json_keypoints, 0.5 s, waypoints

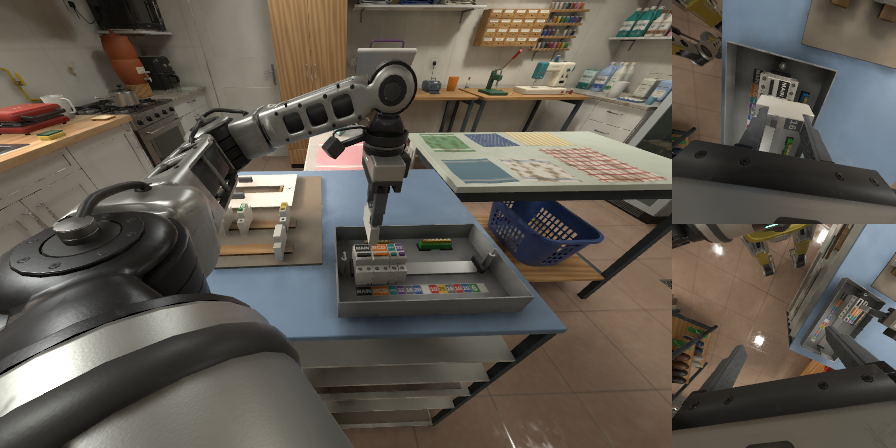R 279 -42 443, 0 0 -100, 0 100 0, 110. L 391 279 171, -1 0 -100, 63 77 0, 43. Base. Head 48 39. Camera 97 64 427, 52 58 -63, 74 -67 0
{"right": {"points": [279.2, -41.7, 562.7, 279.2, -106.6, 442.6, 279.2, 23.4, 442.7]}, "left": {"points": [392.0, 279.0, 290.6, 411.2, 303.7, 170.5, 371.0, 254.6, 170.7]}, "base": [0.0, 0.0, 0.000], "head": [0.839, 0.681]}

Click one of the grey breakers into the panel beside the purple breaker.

{"right": {"points": [278.9, -41.9, 562.9, 278.9, -106.8, 442.8, 278.8, 23.2, 443.0]}, "left": {"points": [448.4, 210.6, 263.1, 465.5, 231.4, 143.0, 430.9, 189.5, 143.1]}, "base": [-0.1, 0.0, 0.000], "head": [0.839, 0.680]}
